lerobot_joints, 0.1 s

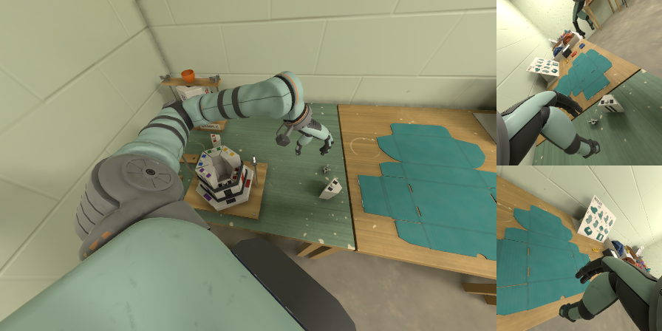R joints 110 80 -108 127 80 -79 123, 486 -259 191, 0 0 -100, 94 -35 0, 50, tips 13 8 105, 18 71 105, 4 71 106. L joints 49 61 -33 128 93 -87 44, 437 143 180, 0 0 -100, -67 74 0, 55, tips 12 -6 105, 17 -73 106, 4 -73 106. Torso joints 230. Base. Head 42 50. Camera 122 52 562, 36 43 -82, 66 -74 -10
{"right_j1.pos": 109.9, "right_j2.pos": 79.6, "right_j3.pos": -107.8, "right_j4.pos": 126.9, "right_j5.pos": 79.9, "right_j6.pos": -79.4, "right_j7.pos": 123.5, "right_grip.pos": 63, "right_thumb_x.pos": 12.7, "right_thumb_y.pos": 7.8, "right_thumb_z.pos": 104.5, "right_index_x.pos": 18.0, "right_index_y.pos": 70.7, "right_index_z.pos": 105.4, "right_middle_x.pos": 3.6, "right_middle_y.pos": 70.9, "right_middle_z.pos": 105.6, "left_j1.pos": 49.5, "left_j2.pos": 60.9, "left_j3.pos": -33.0, "left_j4.pos": 127.7, "left_j5.pos": 93.1, "left_j6.pos": -86.6, "left_j7.pos": 44.3, "left_grip.pos": 68, "left_thumb_x.pos": 12.4, "left_thumb_y.pos": -5.8, "left_thumb_z.pos": 104.6, "left_index_x.pos": 17.4, "left_index_y.pos": -73.0, "left_index_z.pos": 105.7, "left_middle_x.pos": 3.8, "left_middle_y.pos": -73.0, "left_middle_z.pos": 105.8, "t1.pos": 229.5, "forward.pos": 0.0, "left.pos": 0.0, "turn_left.pos": 0.0, "pan.pos": 42.1, "tilt.pos": 49.8}

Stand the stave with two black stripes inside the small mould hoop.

{"right_j1.pos": 110.1, "right_j2.pos": 79.7, "right_j3.pos": -107.7, "right_j4.pos": 127.1, "right_j5.pos": 80.0, "right_j6.pos": -79.5, "right_j7.pos": 123.4, "right_grip.pos": 63, "right_thumb_x.pos": 12.9, "right_thumb_y.pos": 7.6, "right_thumb_z.pos": 104.5, "right_index_x.pos": 18.0, "right_index_y.pos": 70.9, "right_index_z.pos": 105.4, "right_middle_x.pos": 3.6, "right_middle_y.pos": 71.1, "right_middle_z.pos": 105.6, "left_j1.pos": 52.4, "left_j2.pos": 51.8, "left_j3.pos": -35.8, "left_j4.pos": 119.1, "left_j5.pos": 99.1, "left_j6.pos": -86.9, "left_j7.pos": 24.7, "left_grip.pos": 69, "left_thumb_x.pos": 12.6, "left_thumb_y.pos": -5.3, "left_thumb_z.pos": 103.8, "left_index_x.pos": 17.4, "left_index_y.pos": -73.1, "left_index_z.pos": 105.7, "left_middle_x.pos": 3.8, "left_middle_y.pos": -73.2, "left_middle_z.pos": 105.8, "t1.pos": 228.9, "forward.pos": 0.2, "left.pos": 0.1, "turn_left.pos": 0.0, "pan.pos": 42.1, "tilt.pos": 49.8}
